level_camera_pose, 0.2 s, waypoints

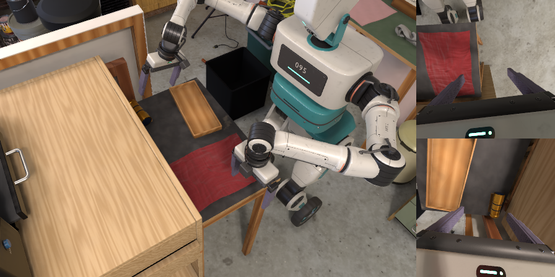R -189 915 916, -31 95 2, -77 -24 -60, 128. L 132 911 482, 0 100 0, 60 0 -80, 128. Base. Camera 1064, 0 81 59, 100 -1 0
R453729479469595502423476440128 L533728370500600500560500420128 B500500500

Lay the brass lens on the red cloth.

R452729478469595502423476440128 L534728370 B499500500
